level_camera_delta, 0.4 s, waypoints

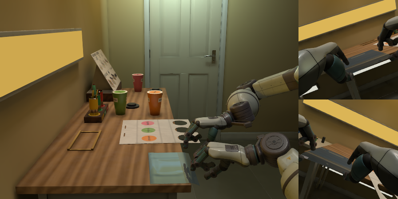R 168 475 1065, -51 84 -21, -85 -52 -1, 21, tips 21 29 153, 23 86 155, 8 55 93. L 173 481 891, -50 81 30, 85 52 0, 20, tips 21 -30 153, 22 -86 155, 9 -54 93. Base. Camera 1359, 0 25 97, 100 1 0

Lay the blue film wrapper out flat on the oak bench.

R496523500500500533500t500500500i500500500m501500499 L497525501500500534499t500500500i500500500m500501500 B500500500
